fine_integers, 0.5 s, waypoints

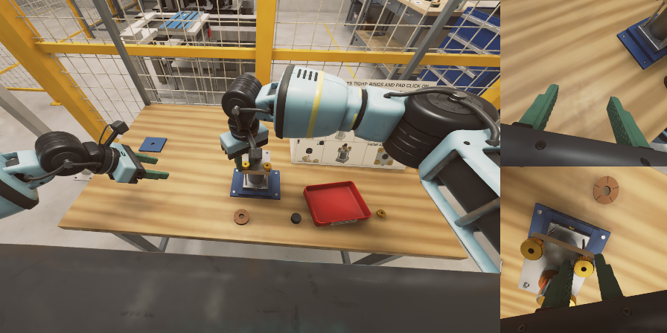R 468 36 144, 0 0 -100, -56 83 0, 29. L 455 294 125, 45 -45 -77, -71 -71 0, 64. Base. Camera 134 4 558, 62 4 -78, 6 -100 0
46849,3628,14380,-9113,30042,-46,2916,45545,29434,12477,25211,-10454,9109,6429,0,0,0

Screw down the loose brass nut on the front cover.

46827,3656,14382,-6954,30615,-13,16,45565,29452,12498,25212,-10452,9108,6429,-1,-1,0
